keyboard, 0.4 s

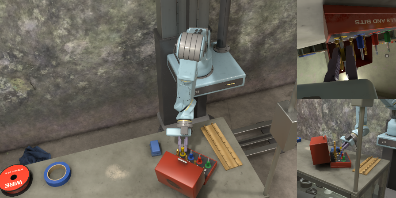R 72 1185 931, -8 60 -80, 99 -1 -10, 12. Camera 1250, -5 69 73, 100 7 0

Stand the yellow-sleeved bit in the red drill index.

> f10 x12
